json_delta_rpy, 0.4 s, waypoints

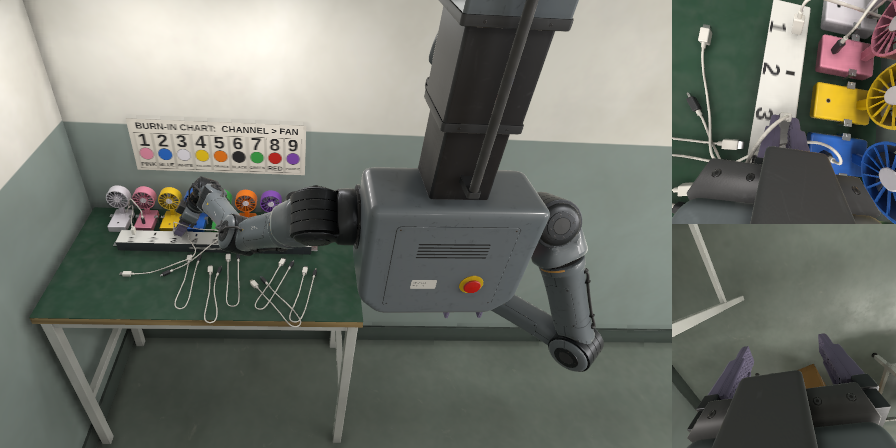R 219 -234 26, 0 0 -100, 0 -100 0, 94. L 558 679 62, 3 52 -85, 100 -5 0, 15. Base. Camera -706 292 1133, 77 -9 -63, -6 -100 7

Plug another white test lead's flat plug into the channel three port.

{"right": {"position": {"x": -0.2, "y": -0.4, "z": 0.3}}, "left": {"position": {"x": 0.6, "y": -1.3, "z": 2.0}, "rotation": {"roll": -0.1, "pitch": 0.1, "yaw": 0.0}, "grip": 0.27}, "base": {"forward": -0.2, "left": -0.2, "turn_left": 0.0}}
